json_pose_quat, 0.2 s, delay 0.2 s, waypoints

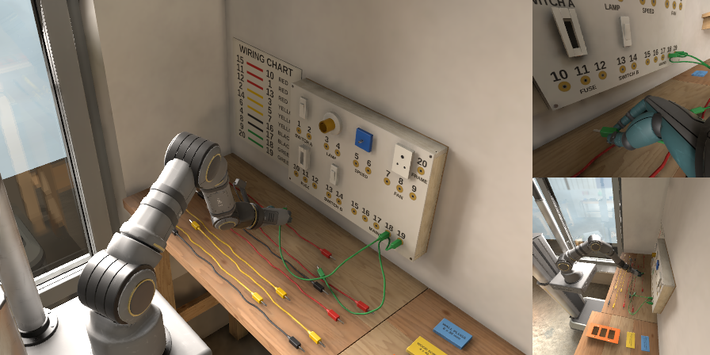R 603 202 54, 66 47 -59, 58 -82 0, 1, tips 14 28 106, 14 47 106, 6 36 55. Base. Camera -183 -690 993, 52 64 -57, 78 -63 0
{"arm": {"position": [0.603, 0.202, 0.054], "rotation": [0.138, -0.850, -0.269, -0.430], "gripper": 0.001, "thumb": [0.014, 0.028, 0.106], "index": [0.014, 0.047, 0.106], "middle": [0.006, 0.036, 0.055]}, "base": [0.000, 0.000, 0.000]}

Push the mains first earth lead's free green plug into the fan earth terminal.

{"arm": {"position": [0.569, 0.109, 0.096], "rotation": [0.118, -0.866, -0.233, -0.427], "gripper": 0.000, "thumb": [0.016, 0.054, 0.096], "index": [0.018, 0.024, 0.095], "middle": [0.006, 0.038, 0.053]}}
